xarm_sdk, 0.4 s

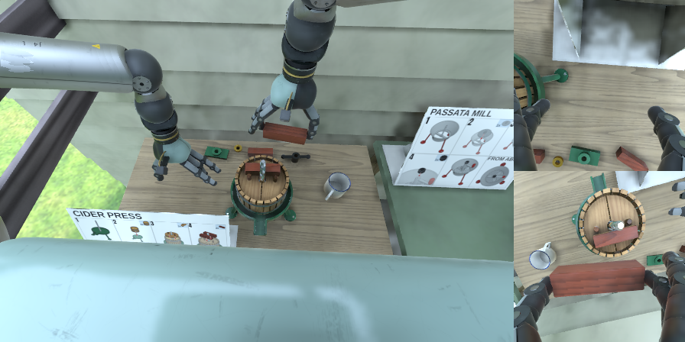R 466 -49 379, -7 4 -100, 17 98 3, 102, tips 0 -62 146, 23 79 145, 0 58 148, -23 82 144. L 392 237 231, -26 -2 -96, 0 100 -2, 118, tips 0 69 145, 23 -98 133, 0 -67 147, -23 -102 129. Base. Camera 121 4 792, 47 2 -88, 5 -100 0
right.set_servo_cartesian([465.6, -49.3, 378.8, 178.2, -4.5, 170.3])
right.set_gripper_position(688)
right.move_thumb(0.0, -62.1, 145.5)
right.move_index(23.0, 79.3, 144.8)
right.move_middle(0.0, 57.8, 147.7)
right.move_ring(-23.0, 82.0, 143.8)
left.set_servo_cartesian([391.8, 236.5, 231.0, -179.0, -15.2, 179.8])
left.set_gripper_position(796)
left.move_thumb(0.0, 68.8, 144.8)
left.move_index(23.0, -98.0, 133.2)
left.move_middle(0.0, -66.9, 146.8)
left.move_ring(-23.0, -102.2, 129.3)
base.move(0.0, 0.0, 0.0)

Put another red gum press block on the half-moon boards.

right.set_servo_cartesian([388.5, 2.6, 353.4, 178.0, -4.8, 178.5])
right.set_gripper_position(587)
right.move_thumb(0.0, -44.2, 147.2)
right.move_index(23.0, 79.7, 144.5)
right.move_middle(0.0, 32.2, 147.9)
right.move_ring(-23.0, 81.7, 144.0)
left.set_servo_cartesian([391.4, 237.0, 231.0, -179.0, -15.1, 179.8])
left.set_gripper_position(799)
left.move_thumb(0.0, 68.9, 144.8)
left.move_index(23.0, -101.4, 129.8)
left.move_ring(-23.0, -102.5, 129.0)
base.move(0.1, 0.1, 0.0)
